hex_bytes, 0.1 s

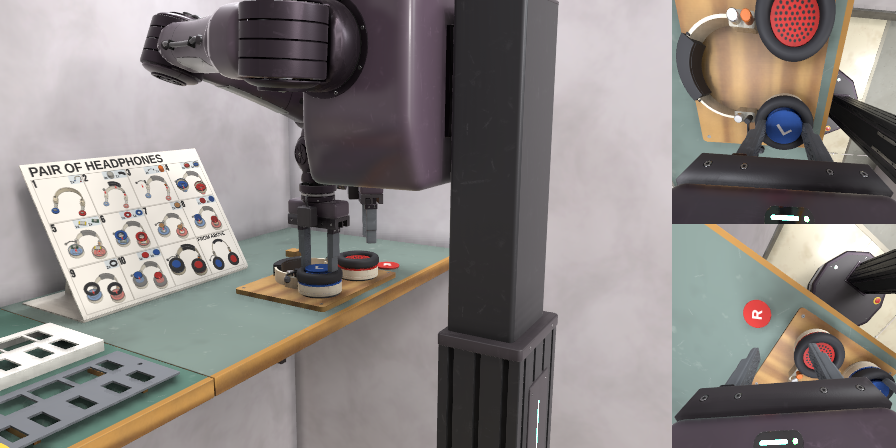R 68 287 1333, 0 100 0, 6 0 -100, 70. L -36 306 1164, 0 100 0, 82 0 -58, 52. Base. Camera 375, 0 20 98, 100 1 0

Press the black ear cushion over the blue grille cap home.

8008008008008008005E28067F97FF80080080064C800800800
